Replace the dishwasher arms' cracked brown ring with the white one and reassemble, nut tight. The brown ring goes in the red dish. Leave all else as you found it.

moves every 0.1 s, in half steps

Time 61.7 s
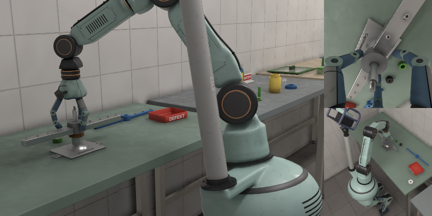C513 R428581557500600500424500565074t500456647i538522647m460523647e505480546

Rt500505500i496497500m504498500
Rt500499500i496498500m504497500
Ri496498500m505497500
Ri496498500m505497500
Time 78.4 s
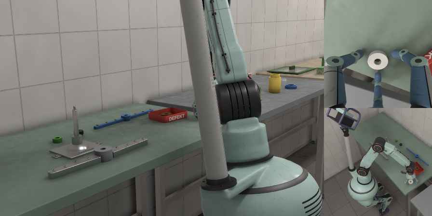C513 R546599644500600500425500566071t500456647i537522647m462522647e541480578

R500504500
hold
hold
Rt500505500i495497500m504498500
hold
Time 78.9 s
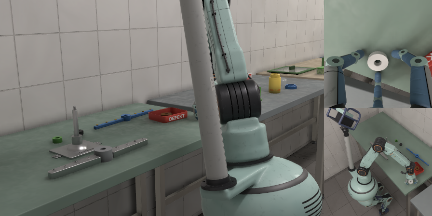C513 R546599644500600500425500566067t500458647i536521647m464521647e541480578

Rt500505500m504498500
Rt500505500i495497500m504498500
Rt500506500i495497500m504497500
Rt500506500i495497500m504497500
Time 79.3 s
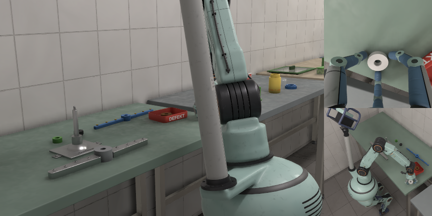C513 R546599644500600500425500566055t500465647i530517647m468518647e541480578

Rt500506500i495497500m504497500
Rt500506500i495497500m504498500
Rt500506500i495497500m504498500
Rt500506500i495497500m504498500
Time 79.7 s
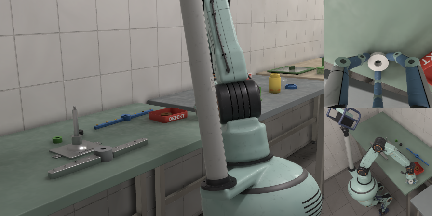C513 R546599644500600500425500566045t500471647i526515647m472516647e541480578

Rt500502499i498499499m501500499
Rt500505498i493496497m507496498
Rt500509496i488492494m512493495
Rt500512496i485491494m515491495
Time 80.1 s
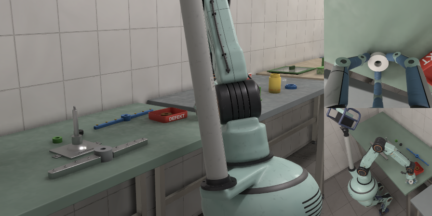C513 R546599644500600500425500566042t500472647i524514646m473515646e541480578

R500492500m514492495
R500476500
R500452500t500511496
R500430500m514493495
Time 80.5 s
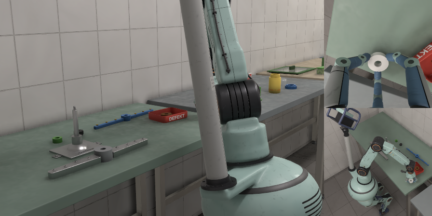C513 R546592644500600500425500566042t500472646i524514646m473515646e541478575

R500412500
R500398500
R499394498
R494394494
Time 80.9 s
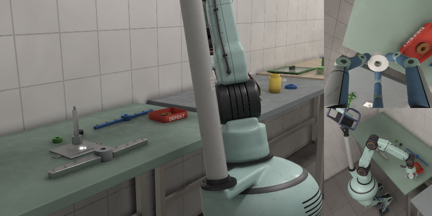C513 R546570644500600501425499566042t500472646i524514646m473515646e541473565

R481400484
R460414468
R440438454
R425466445
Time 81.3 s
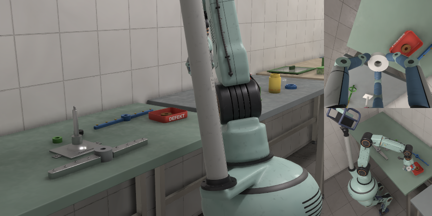C513 R536554636500600501425500566042t500472646i524514646m473515646e540469554

R416488438
R414498435
R414504435
R414506435
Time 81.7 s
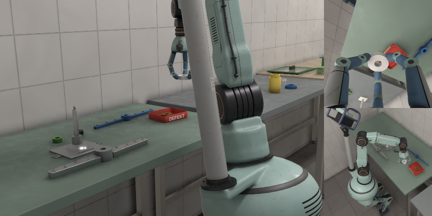C513 R518553622501600501425500566042t500472646i524514646m473515646e540467543

R411506434
R412504436i487491494
R412504436
R412506436498500504500
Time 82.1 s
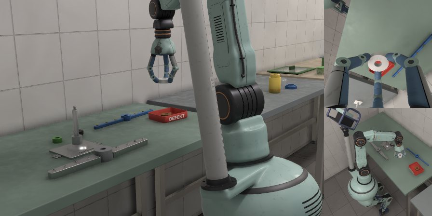C513 R499554608501600501425500566041t500472646i524514646m473515646e542466537

R412506436
R414506435
R414506435
R412506436
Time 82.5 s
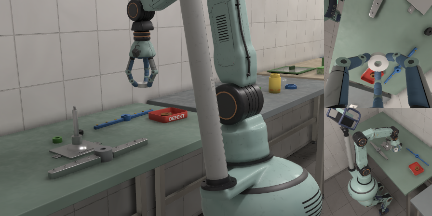C513 R481555594500600501425500566041t500472646i524514646m473515646e542466538

R410506435
R411504434
R411504434
R411506434
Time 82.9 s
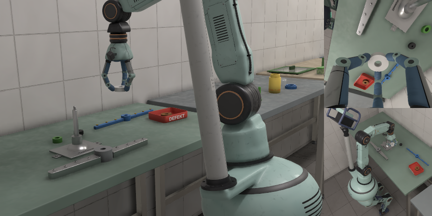C513 R462555580501600501425500566041t500472646i524514646m473515646e537467542

R411508434
R411506434
R412506436
R414506435
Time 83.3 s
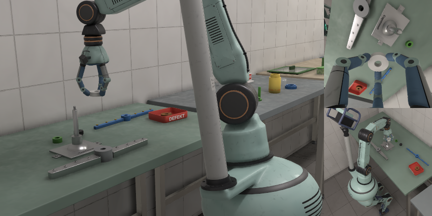C513 R443556566501600501425500566041t500472646i524514646m473515646e526470544

R420506441
R433504451
R452508463
R470514478
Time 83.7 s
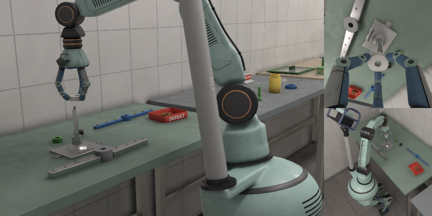C513 R431558556501600501425500566041t500472646i524514646m473515646e515474544

R485514490
R495508496
R500502500498500501500
hold
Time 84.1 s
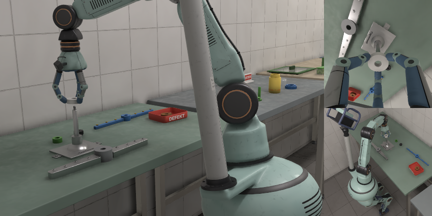C513 R430559556500600500425500566041t500472646i524514646m473515646e513475544

hold
hold
R500512496
R501522495
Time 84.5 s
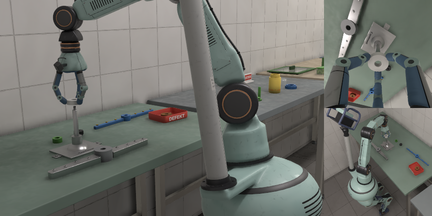C513 R430561555500600500425500566041t500472646i524514646m473515646e513475544

R500526496
R501526497
R500524500
R501526502
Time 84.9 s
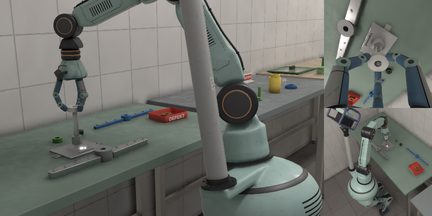C513 R430566555500600500425500566041t500472646i524514646m473515646e512476544

R500536500
R500548500
R500554500
R498554501
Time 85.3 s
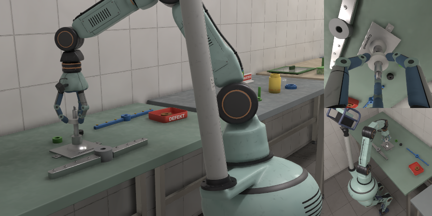C513 R430577555500600500425500566041t500472646i524514646m473515646e509478545

R500552500
R500548500
R500536500
R500524500
